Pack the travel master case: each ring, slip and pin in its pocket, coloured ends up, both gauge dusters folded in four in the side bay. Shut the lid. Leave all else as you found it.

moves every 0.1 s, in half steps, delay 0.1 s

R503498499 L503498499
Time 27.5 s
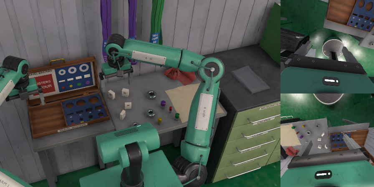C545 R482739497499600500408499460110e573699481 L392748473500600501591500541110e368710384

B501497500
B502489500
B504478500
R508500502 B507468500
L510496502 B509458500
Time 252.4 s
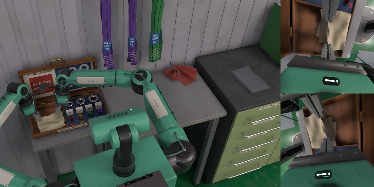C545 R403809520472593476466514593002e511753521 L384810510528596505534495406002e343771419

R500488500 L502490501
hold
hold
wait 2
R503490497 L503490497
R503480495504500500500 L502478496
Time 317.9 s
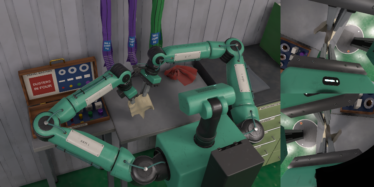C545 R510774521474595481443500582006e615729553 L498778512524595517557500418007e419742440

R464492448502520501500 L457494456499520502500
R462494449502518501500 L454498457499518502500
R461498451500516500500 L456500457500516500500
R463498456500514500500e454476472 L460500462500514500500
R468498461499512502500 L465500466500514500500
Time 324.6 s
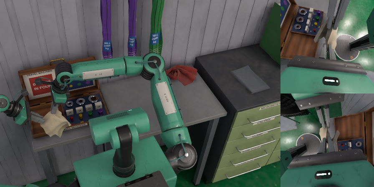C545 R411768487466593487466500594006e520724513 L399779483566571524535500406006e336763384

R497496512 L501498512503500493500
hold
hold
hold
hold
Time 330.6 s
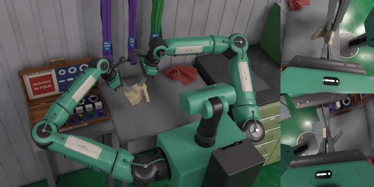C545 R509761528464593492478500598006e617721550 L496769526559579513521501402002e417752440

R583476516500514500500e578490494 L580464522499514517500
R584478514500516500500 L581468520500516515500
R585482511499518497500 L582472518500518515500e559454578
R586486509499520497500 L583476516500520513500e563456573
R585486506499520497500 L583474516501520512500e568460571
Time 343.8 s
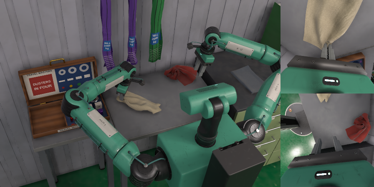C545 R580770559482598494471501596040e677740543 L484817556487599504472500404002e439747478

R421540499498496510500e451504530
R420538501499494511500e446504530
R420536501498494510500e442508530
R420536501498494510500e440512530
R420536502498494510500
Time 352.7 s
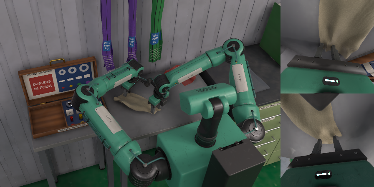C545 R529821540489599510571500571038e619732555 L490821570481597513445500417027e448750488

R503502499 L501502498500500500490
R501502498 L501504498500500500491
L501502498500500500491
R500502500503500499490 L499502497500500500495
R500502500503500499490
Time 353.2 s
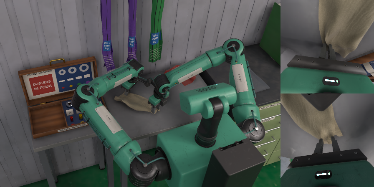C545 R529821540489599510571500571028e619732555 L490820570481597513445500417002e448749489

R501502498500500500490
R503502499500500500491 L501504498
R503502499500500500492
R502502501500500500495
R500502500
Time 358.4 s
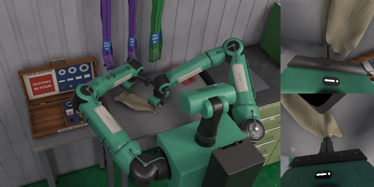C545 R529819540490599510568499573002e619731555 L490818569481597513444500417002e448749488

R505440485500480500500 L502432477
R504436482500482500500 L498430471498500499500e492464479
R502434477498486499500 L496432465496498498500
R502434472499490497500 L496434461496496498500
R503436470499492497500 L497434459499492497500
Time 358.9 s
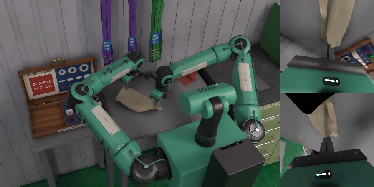C545 R530803535488599508556500583002e624726553 L490801562483598512443500418002e445741482

R503436470499492497500e503472484 L497434459499492497500
R503436470498492499500e504470482 L497436459498492499500
R504436469498492499500 L497436459498492499500
R504438469499494497500 L497434459499492497500e492468470
R504438469499494497500 L496436456497492497500e492470470
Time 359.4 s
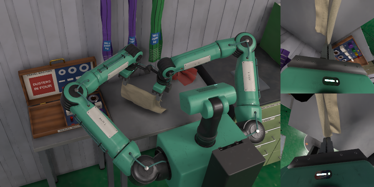C545 R531785527489599506550500587002e625718548 L489783551484598510449501414002e441733473

R503440466499492497500 L496440452497492497500e490476469
R504442462498490499500 L498446446497490497500e489480466
R507444457499488497500 L499450440498490499500e488480464
R509448451499488497500 L500454438498488499500e485482462
R509454451499488497500 L500460438497488497500e486484465
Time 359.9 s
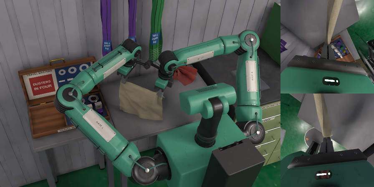C545 R532770517491600504542500591002e626711543 L488769537485599508457501410002e438725463

R507462457497488497500 L499466445497490497500
R505472469497492497500 L501476461499492497500
R505482480498496499500 L502484477
R504492491500498500500 L501492489
L502496496
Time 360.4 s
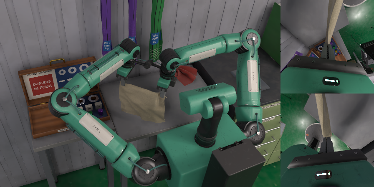C545 R534762509493600502535500594002e624707540 L488762527487599506463501407002e435722455

hold
hold
hold
hold
L504500500
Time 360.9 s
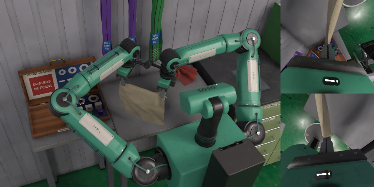C545 R534762509493600502535500594002e624707540 L488762526487599506463501407002e435722455

hold
L503498499
hold
hold
hold
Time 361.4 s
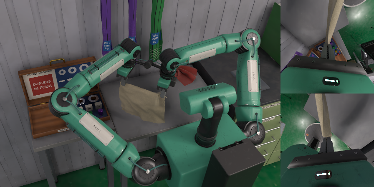C545 R534762509493600502535500594002e624707540 L488762527487599506463501407002e435722455

hold
hold
hold
hold
hold
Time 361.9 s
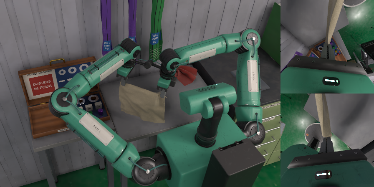C545 R534762509493600502535500594002e624707540 L488762527487599506463501407002e435722455

hold
hold
hold
R503506499 L503506499
R504514502 L503516499499498502500
R505530504 L505530504501498503500
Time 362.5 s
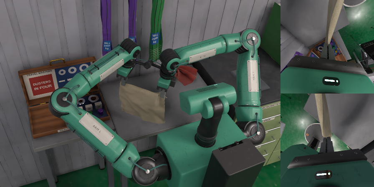C545 R534763509493600502535500594002e624707540 L488763527487599506463501407002e435723455

R507542510 L508542512501500503500
R511548523502500501500 L511548523503500503500e507512523
R517548534504500500500 L516548532504500502500e511512529
R520546538 L520544538504500500500e513514535
R520544538503500499500 L519544540506500501500
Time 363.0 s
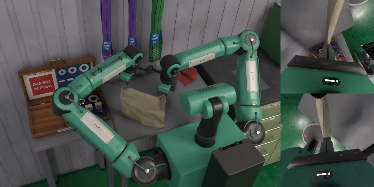C545 R536774514493600504535499594002e626712544 L490774532485599507464501407002e436726460

R518542542504500500500 L518544542
R518542542504500500500 L518544542506500501500
R519544540504500500500 L518544542506500501500
R519544540506500501500 L519542540506500501500
R518542542506498501500e517520510 L518542542506500501500e521516536
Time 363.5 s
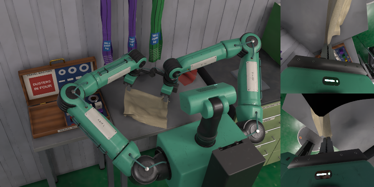C545 R540786526494600507535496593002e632719549 L495786543484598511464505407002e439731470

R518542542506498501500 L518542542506500501500
R519542540507500499500 L519542540508500502500
R518544542507500499500 L519544540508500502500
R516542541507500499500 L516544541509500500500
R517542539506500501500 L518542542509498500500
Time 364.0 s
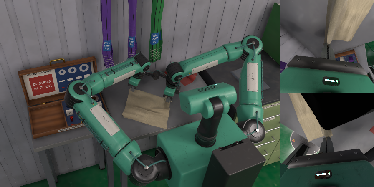C545 R545798537494599513535490593002e637725552 L499799555483597517464510407002e445736479

R518542542506500501500 L516542541508498502500
R518544542507500499500 L519544540506500501500e527520532
R517544539507500499500 L517544539507500499500
R516542536e510522507 L515544538
R515542534504500500500 L514542535504500500500
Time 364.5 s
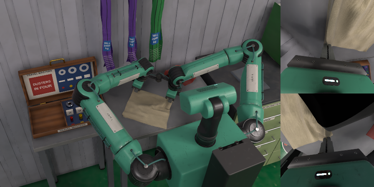C545 R550811549494598518535485593002e641732555 L504811567483596523465515408002e451742488

R512538532 L514538531
R508526521 L510526520
R506516511 L504516511
R503506503 L501506503
L501500498501500498500
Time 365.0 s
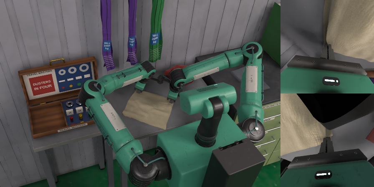C545 R552820557494598520535483592002e643737556 L507820574483596524465517408002e455748493

hold
R499498497
hold
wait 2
L497498497
hold
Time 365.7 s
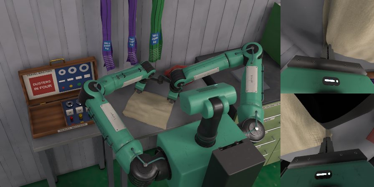C545 R553820557494598520535483592002e643737556 L507820574484596524465517408002e455748493

hold
hold
R501496503500500500518 L501498503500500500517
R504492506500500500536 L503494508500500500536
R504482506 L505482509
R502472505498500499513 L504470506497500501515
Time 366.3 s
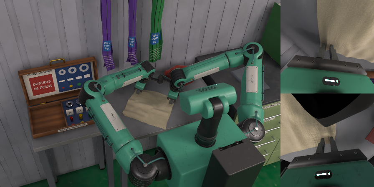C545 R553820558494598520535483592030e644737556 L507820575484596524465517408027e456748494

R498462499496500498500 L499460497496500500500
R496458489494502499500 L496458489494502499500
R491464476492502498500 L490464478493502497500e493482490
R488472468490500498500 L486472467491500496500
R485478462490500498500 L484478459489500495500
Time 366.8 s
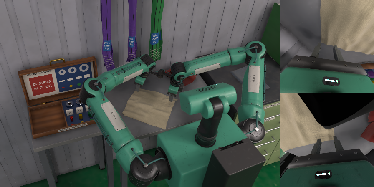C545 R552811556495599516535487593043e645734555 L507811574485597520464513408042e456744493

R483482457490500498500 L484482458489500495500
R483490455490500498500e473490501 L483488457487500494500
R484496458490500498500 L483494455487502494500
R485504460488500497500 L484504459487502494500
R486510463489502495500 L487510465487500494500
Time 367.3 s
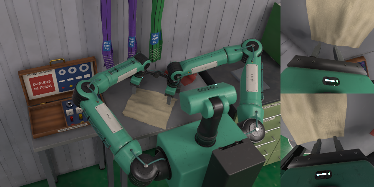C545 R548807545497600506535495594043e639731554 L502807563490599510464505407042e449743487

R490510473493502497500 L492510474491500496500
R494504484496500498500 L495504482495500496500
L498500490
hold
hold
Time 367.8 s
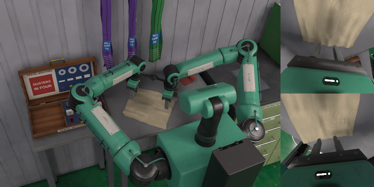C545 R546809539500600500535500594043e634732555 L500809557494600503464500407042e445745484

hold
R501500498
hold
R501500498
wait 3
R502506496 L500506496
R503518493 L499516493499500497500
R502534490 L498534490496500494500
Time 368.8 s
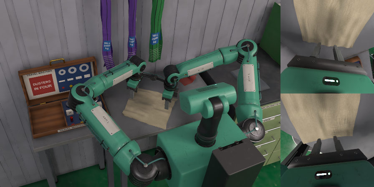C545 R546810539500600500535500594043e634732556 L500810557494600503464500407042e445745484

R503546488 L496546489497500492500e491528500
R502538490 L497540492497500492500
R503522495 L500524496
R501510498 L502510496
hold
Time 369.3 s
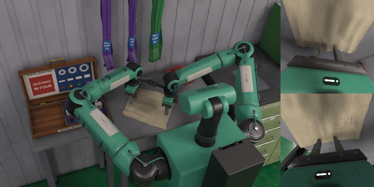C545 R546819538500600500535500594043e633737557 L499819556500600500464500407042e442751483

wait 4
R500496500
hold
hold
hold
R501502498 L501502498
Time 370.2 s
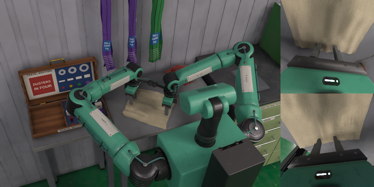C545 R546820538500600500535500594043e633737557 L499820555500600500464500407042e442751483

R501506498 L501506498
R501510498 L501510498
R501510498 L501510498
R501506498 L501508498
R501506498
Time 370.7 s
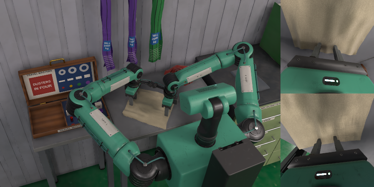C545 R546821538500600501535499594043e632738558 L500821555499600501464500407042e442752484

L500506500498500499500
R501504498 L501504498
hold
R501502498
R501502498500500500490 L501504498500500500490
R501502498500500500490 L501502498500500500490
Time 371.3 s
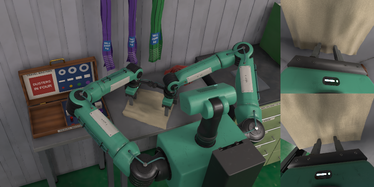C545 R546821538500600500535500594043e632738558 L500821556500600500464500407042e442752484

R501502498500500500490 L499502497498500499490
R501502498500500500490 L499502497498500499490
R501502498500500500490 L499502497500500500490
R501502498500500500490 L501502498500500500490
R501502498500500500492 L501504498500500500490
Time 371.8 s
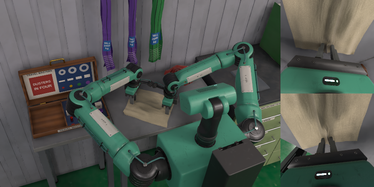C545 R546821538500600500535500594016e632738558 L499821556500600500464500407021e442752484

R501502498500500500493 L501504498500500500493
L499502497500500500494
R501502498500500500495
hold
hold
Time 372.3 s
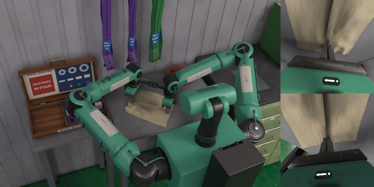C545 R546821538500600501535500594002e632738558 L500821556500600500464500407003e442752484

L501504498
hold
R501504498
L499502497
R501502498
L499504497
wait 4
R501504498 L499502497
hold
R501502498
L501504498
hold
hold
L499502497
hold
hold
L501504498
hold
R501504498
L499502497
hold
R501502498
L500504500
hold
L501502498
hold
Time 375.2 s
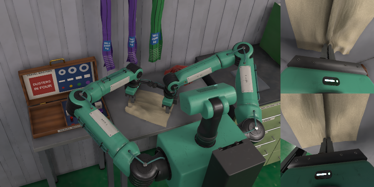C545 R546821538500600501535500594002e632738558 L500821556500600500464500407003e442753484

hold
L499504497
hold
R501504498
L501502498
hold
R501502498
L499504497
hold
hold
L501502498
hold
hold
L499504497
hold
R501504498
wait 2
R501496498 L501496498
R501486498 L501486498
R499468497 L500468500500500500495
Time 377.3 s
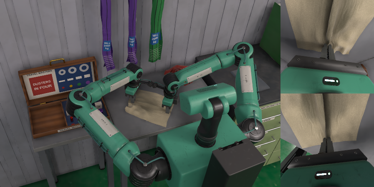C545 R546821538500600500535500594002e632738558 L500821555500600500464500407003e442753484

R498450495 L501450498
R496440494500502500500 L500438496
R494438493 L496436494e503468493
R493438492 L493436490e502466490
R492438488 L492436488
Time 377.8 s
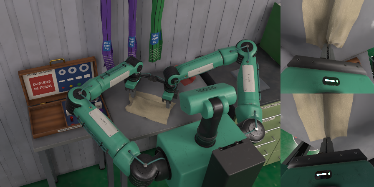C545 R545808537500600500536500593002e634733556 L499809555500600500464500407002e442747482

R489438482 L491438482
R485444475e484468486 L487442476
R481454465 L482454463
R477466454 L476466451
R474476451 L474474451
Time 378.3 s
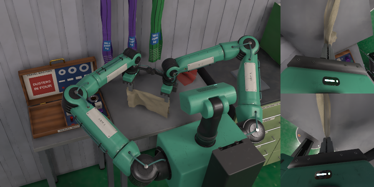C545 R542793532500600500536500593002e631724552 L496793549500600500464500407002e439740476

R477482454 L476482456
R485488466 L485488466e485494475
R492492479 L492492479e492492483
R498496490 L498496490e498498495
hold
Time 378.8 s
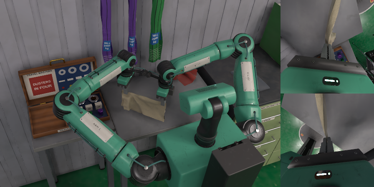C545 R537789521500600500536500593002e624720549 L491789540500600500464501407002e433738467

L501498498
hold
hold
hold
L503498499
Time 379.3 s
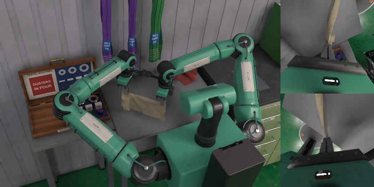C545 R537789521500600500536500593002e624720549 L491789539500600500464500407002e433738466

hold
hold
hold
hold
hold
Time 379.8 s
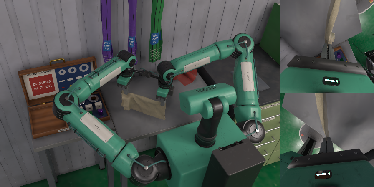C545 R537789521500600500536500593002e624720549 L491789539500600500464500407002e433738466

hold
hold
hold
hold
hold
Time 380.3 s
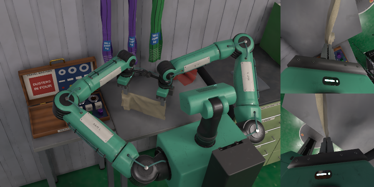C545 R537789521500600500536500593002e624720549 L491789539500600500464500407002e433738466

hold
hold
hold
hold
hold
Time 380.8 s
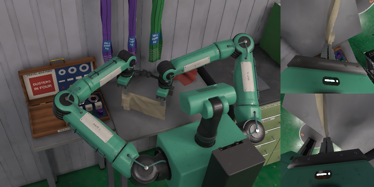C545 R537789521500600500536500593002e624720549 L491789539500600500464500407002e433738466

hold
R501502494 L500500496501500503500
R497504488 L498502490502500505500
R493508477 L495506482503500508500
R492512470 L490508473504500511500
R494522471 L489512471507500514500
R497528479 L490516473506500516500
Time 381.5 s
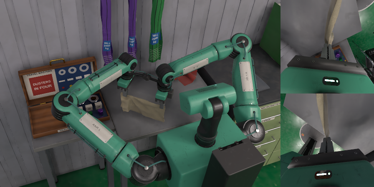C545 R535791517500600500536500593002e621720549 L489791536494600502464500407002e432737464

R503534499499500502500 L496528489504500515500
R509534518497500503500e513522515 L505536509501500512500
R513532528496500505500e527524517 L513536524498500508500
R516528532495500506500 L517532530497500507500
R516526532495500506500 L516530532497500507500
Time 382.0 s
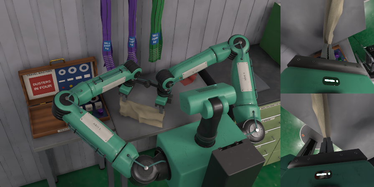C545 R536800518498600498536502593002e621724552 L489799535483598505464498407002e434738467

R516526532495500506500 L515528534497500507500
R514526531495500506500 L515526534495500506500
R514526531495500506500 L515528534495502506500e536508545
R514524531495502506500 L515528534495502506500
R514524531495502506500 L515524534495500506500
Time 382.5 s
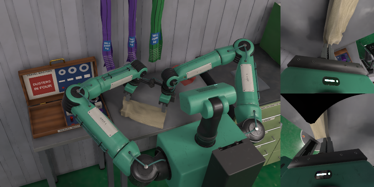C545 R539808528492599493535509593002e631733556 L493807545477597500464491407002e442740479

R514524531493500506500 L515526534493500506500
R514524533493500506500 L514526535493500506500
R514524533493500506500 L514524535494500508500
R514522533493500506500 L515524534494502508500
R513520530493500506500 L514522531493502506500
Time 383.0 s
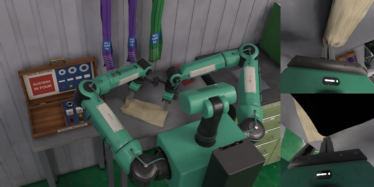C545 R543815537487598487535517592002e640741558 L497814555471596493465483408002e452744490

R512518527496502505500 L511520529494500504500
R509514519497502503500 L508514521
R504506511 L506506511
R501500503
hold
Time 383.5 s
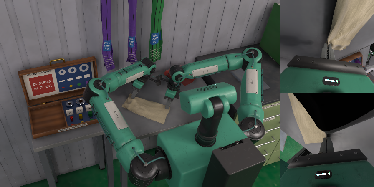C545 R546819544483597482535523591002e646747559 L499819562468594489465478409002e460748497

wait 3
L498500499
hold
hold
L499498497
hold
R501498498500498500510 L499498497499500502510
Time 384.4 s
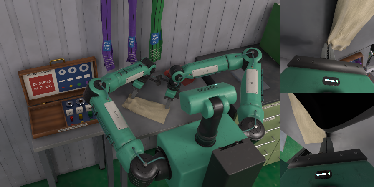C545 R546819544483597483535522591002e646747559 L499819562468594489465478409002e460748497

R502498501500498500507 L500498500499500502507
R503498503500500500511 L503498503500500500509
R503496508503500499500 L505494509503500499500
R504492511503500497511 L506490511505500498513e511494505
R504484511505500498500 L504484511506500496500
